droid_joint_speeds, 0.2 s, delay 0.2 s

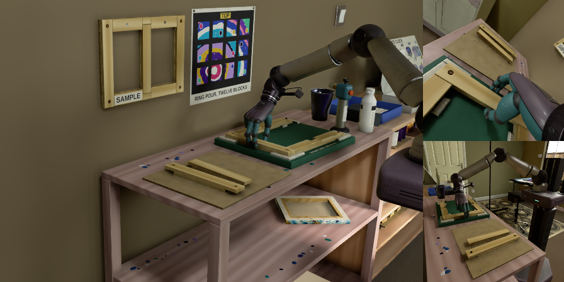R joints 31 65 26 56 14 70 -108, 643 -91 46, 1 0 -100, 9 100 0, 44, tips 15 17 124, 24 76 125, 6 76 125, -10 42 58, -22 41 52. Torso joints 773. Base. Camera -258 1336 584, 58 -75 -31, -78 -62 3

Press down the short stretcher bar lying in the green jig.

[0.00, -0.02, 0.00, 0.00, 0.00, 0.02, 0.01, 0.53, 0.000, 0.000, 0.000, 0.000, 0.000, 0.000, 0.000, 0.000, 0.000, 0.000, -0.003, 0.008, -0.004, 0.005, -0.002, 0.000, 0.000, 0.000, 0.00]
